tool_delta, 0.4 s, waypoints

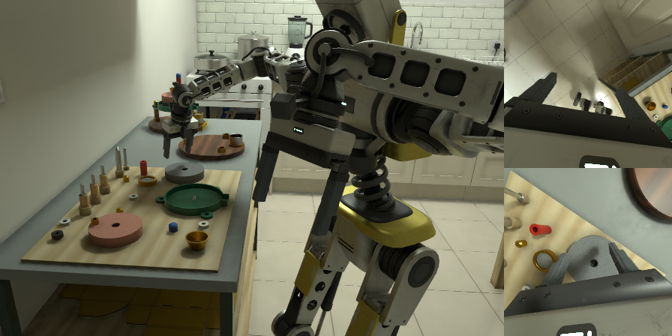R -245 487 1365, -17 97 20, 75 0 66, 75. L 55 264 518, -24 95 -19, -62 0 78, 110. Base. Camera 575, 1 37 93, 100 -2 0

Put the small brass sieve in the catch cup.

R476405504500500500500 L500500500 B500500500
